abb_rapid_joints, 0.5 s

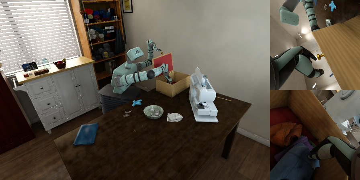R joints 126 16 -84 72 120 -109 142, 550 128 89, -26 10 -96, 87 -40 -28, 0, tips 16 30 107, 17 43 106, 3 40 107. L joints 38 81 63 120 146 -99 -28, 404 336 413, 93 -8 -37, 4 99 -11, 22, tips 13 -15 104, 13 -63 105, 5 -37 62. Torso joints 77. Base. Camera 852 -1369 845, -38 80 -47, 92 39 -8
T_ROB_R: MoveAbsJ [126.1,15.7,-84.4,71.5,120.3,-109.4,141.9], vmax, fine, tool0;
T_ROB_R: g_MoveTo 0.0;
T_ROB_R: Set_thumb [16.2,29.8,106.6];
T_ROB_R: Set_index [17.5,42.9,105.7];
T_ROB_R: Set_middle [3.5,40.0,106.6];
T_ROB_L: MoveAbsJ [37.6,81.2,63.2,120.2,146.5,-99.4,-28.4], vmax, fine, tool0;
T_ROB_L: g_MoveTo 22.3;
T_ROB_L: Set_thumb [12.8,-15.1,104.1];
T_ROB_L: Set_index [12.7,-63.3,105.1];
T_ROB_L: Set_middle [5.4,-36.6,62.4];
Set_torso [77.0];
Set_base [0.0,0.0,0.0];

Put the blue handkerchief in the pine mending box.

T_ROB_R: MoveAbsJ [126.0,14.9,-88.3,72.4,113.1,-108.6,144.9], vmax, fine, tool0;
T_ROB_R: Set_thumb [13.8,48.3,100.6];
T_ROB_R: Set_index [16.6,32.2,101.8];
T_ROB_R: Set_middle [3.6,33.8,103.5];
T_ROB_L: g_MoveTo 22.0;
T_ROB_L: Set_thumb [12.9,-15.1,103.9];
T_ROB_L: Set_index [12.6,-63.2,105.0];
T_ROB_L: Set_middle [5.4,-36.6,61.9];
Set_base [0.1,0.1,0.0];
